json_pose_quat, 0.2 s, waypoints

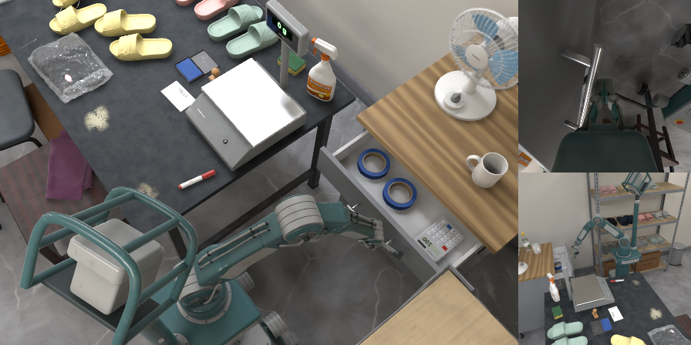R -148 -544 4, 0 -30 -95, -34 90 -29, 0. Camera -392 77 1580, 38 -27 -89, -59 -81 -1
{"arm": {"position": [-0.148, -0.544, 0.004], "rotation": [0.024, 0.170, -0.974, 0.151], "gripper": 0.000}}

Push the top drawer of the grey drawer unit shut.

{"arm": {"position": [-0.146, -0.630, 0.002], "rotation": [0.034, 0.158, -0.958, 0.236]}}
